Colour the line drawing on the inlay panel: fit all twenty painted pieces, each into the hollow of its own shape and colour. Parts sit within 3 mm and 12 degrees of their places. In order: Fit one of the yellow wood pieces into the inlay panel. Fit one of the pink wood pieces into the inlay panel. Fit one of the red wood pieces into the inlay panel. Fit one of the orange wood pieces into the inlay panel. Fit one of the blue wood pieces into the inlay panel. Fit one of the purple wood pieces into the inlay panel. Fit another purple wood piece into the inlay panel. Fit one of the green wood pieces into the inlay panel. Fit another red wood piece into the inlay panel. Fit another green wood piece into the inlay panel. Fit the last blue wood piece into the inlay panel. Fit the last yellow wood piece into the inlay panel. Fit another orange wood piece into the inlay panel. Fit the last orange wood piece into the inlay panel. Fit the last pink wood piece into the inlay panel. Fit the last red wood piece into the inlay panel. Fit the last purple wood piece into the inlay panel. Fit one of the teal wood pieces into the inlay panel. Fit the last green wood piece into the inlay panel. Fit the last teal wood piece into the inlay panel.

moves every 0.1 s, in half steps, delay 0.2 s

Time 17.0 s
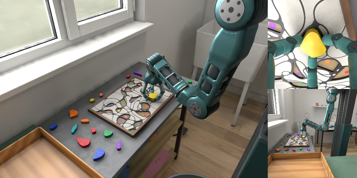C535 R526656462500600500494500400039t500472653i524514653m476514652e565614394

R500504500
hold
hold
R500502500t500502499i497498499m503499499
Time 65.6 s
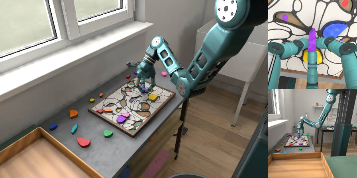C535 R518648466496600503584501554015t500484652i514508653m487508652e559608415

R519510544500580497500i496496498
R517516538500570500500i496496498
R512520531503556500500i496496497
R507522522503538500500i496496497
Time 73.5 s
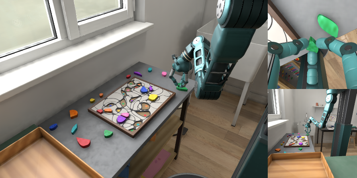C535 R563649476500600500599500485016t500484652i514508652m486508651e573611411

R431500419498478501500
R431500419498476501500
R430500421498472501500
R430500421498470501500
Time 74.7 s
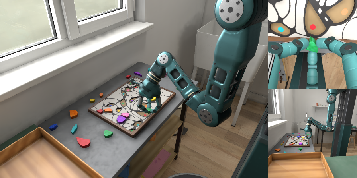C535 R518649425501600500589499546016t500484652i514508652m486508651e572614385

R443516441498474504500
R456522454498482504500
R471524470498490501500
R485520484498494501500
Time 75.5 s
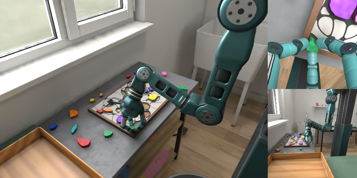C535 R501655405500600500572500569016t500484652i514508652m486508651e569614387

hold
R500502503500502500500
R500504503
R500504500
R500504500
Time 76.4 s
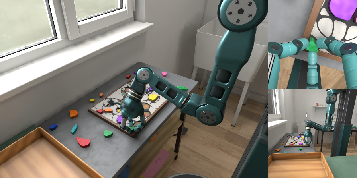C535 R501656405500600499573500568016t500484652i514508652m486508651e570614386

Rt500501500i498499499m501500500
Rt500499500i499500500
Ri501501500m499501500
Rt500498500i502501500m498501500
Rt500498500i502501500m498501500
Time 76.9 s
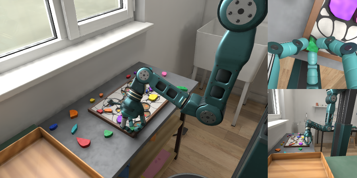C535 R501656405500600500573500568017t500483652i514508652m486508652e570614386

Rt500498500i502501500m498501500
Rt500498500i502501500m498501500
Rt500498500i502501500m498501500
Rm498501501
Rt500499501i502501501
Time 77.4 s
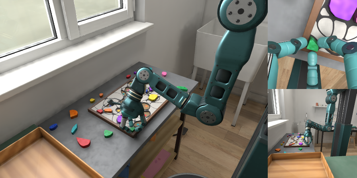C535 R501656405500600499573500568024t500480652i517510652m483510652e570614386

Rt500499501
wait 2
R496476498
R483456495500502500500
R450462486500508500500
R416484475500514500500t500498500i502501500m498501500
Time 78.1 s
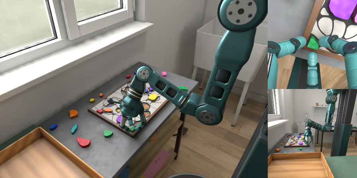C535 R500653405500600500573501568027t500478653i519511653m481511653e569614387

R396494468500516500500t500492500i507504500m493504500
R391498466500518500500t500491500i508504500m492505500
R391498466500522500500
R393500468500524500500
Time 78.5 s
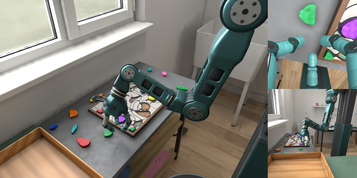C535 R483649399500600500579500561035t500474653i522513653m478513653e558613390

R398506468500524503500
R406514472500522503500
R427524479500518503500
R449528484500514503500
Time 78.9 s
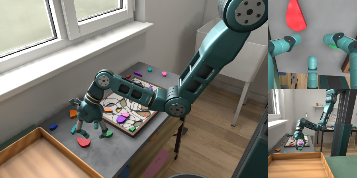C535 R461650392501600500588499547045t500469653i527515653m473516653e541609391

R475520491
R493508498
hold
hold
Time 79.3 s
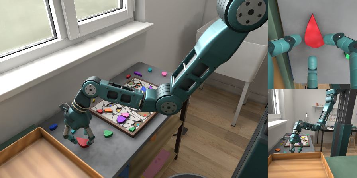C535 R451654389500600499592500539046t500469653i527515653m473516653e533605390

hold
R500512503
R500522503500502500500
R500526503
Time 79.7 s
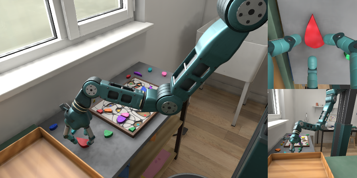C535 R451655389500600499592501540046t500469653i527515653m473516653e533605390

R500522500t500502500i498499500m502499500
R500514500t500504498i495497498m505497498
R500508500t500502500i498499500m502499500
R500504500
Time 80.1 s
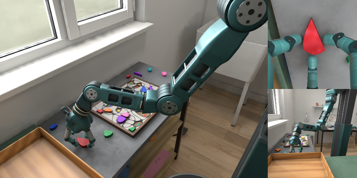C535 R451660390500600499592500539044t500470653i526515653m474515653e533605390

hold
hold
Rt500505500i495497500m505497500
hold
Rt500506500i495497500m505497500
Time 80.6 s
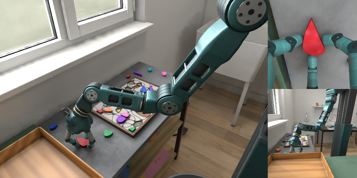C535 R451661390500600499592500539041t500472653i525514653m475514653e533605390

Rt500503498i496498498m503498498
Rt500504498i495497497m505497497
hold
hold
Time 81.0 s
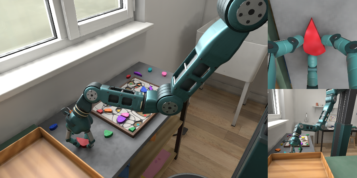C535 R451660390500600499592500539036t500474653i523513653m477513653e533605390

hold
R500474500
R507450505500498500500
R533446522500492500500
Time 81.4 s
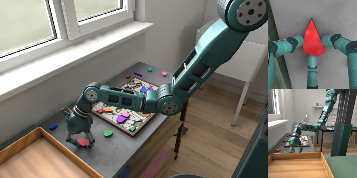C535 R451660390500600499592500539035t500474653i523513653m478513652e533606390

R564458539500486500500
R585474553502484499500
R592486558500482497500
R594496558500482497500
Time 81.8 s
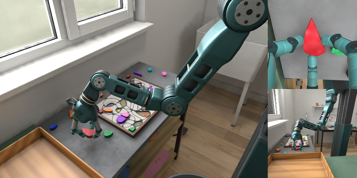C535 R460650395499600500589501545035t500474653i523513652m478513652e538607391

R593500559499484498500
R593502559499488498500
R593502559500490497500
R594502558500492497500
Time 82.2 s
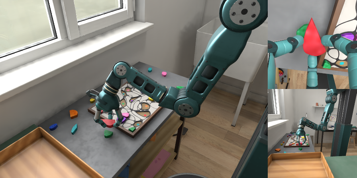C535 R479649408499600499583501555035t500474653i523513652m478513652e551612393

R594502558502494499500
R593504559502496499500
R589508557
R576516547
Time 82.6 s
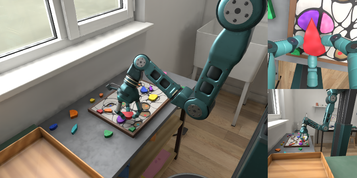C535 R499649420499600500580501559035t500474653i523513652m478513652e562614393

R563524537
R541526526
R524524514500502497500
R509516505
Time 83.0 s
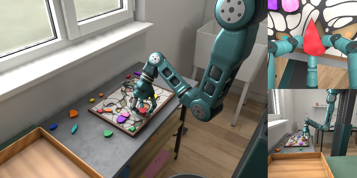C535 R514652430499600500580501560035t500474653i523513652m478513652e567614391

hold
hold
hold
R500500500
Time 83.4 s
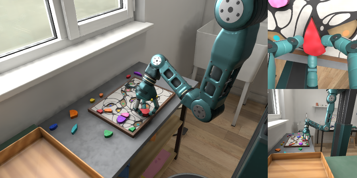C535 R516655431500600500581500559035t500474653i523513652m478513652e568614390

R500502500500502500500
R500504500
R500504500
R500504500
R500504500
hold
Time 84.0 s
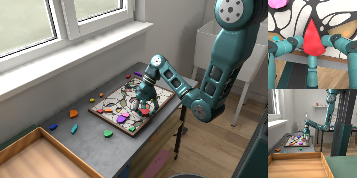C535 R516656431500600500581500558035t500474653i523513652m478513652e568614390

Rm504498499
hold
hold
Rt500502499i498498499m502499499
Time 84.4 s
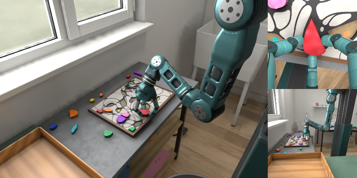C535 R516656431500600500581500558035t500474653i523513652m478513652e568614390

Rt500499500i500500501m501500500
Ri501500500m499500500
Rt500498500i501501500m499501500
Rt500498500i502501499m498501500
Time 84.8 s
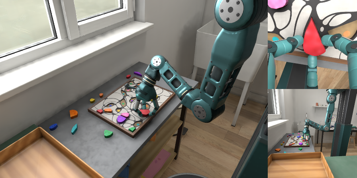C535 R516656431500600500581500558037t500473653i523514653m477513653e568614390

Rt500498500m498501500
Rt500498500
hold
hold
hold
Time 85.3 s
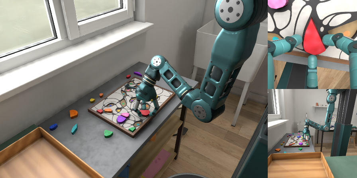C535 R516656431500600500581500558042t500470653i525515652m475515653e568614390

R504476505500496500500
R506454513501492502500
R496456547510488513500
R486470580517482522500t500503500i498499500m502499500
R483474600524480524500t500504499i496498499m504497499
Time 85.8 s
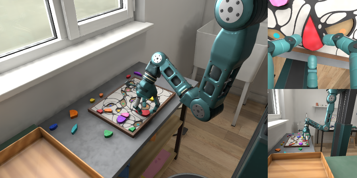C535 R516651432500600500579500561043t500470653i525515652m475515653e567614391

R485474606529480520500t500502500i499499500m501499500
R492476606532480515500
R499480605537478511500
R511490604541474503500
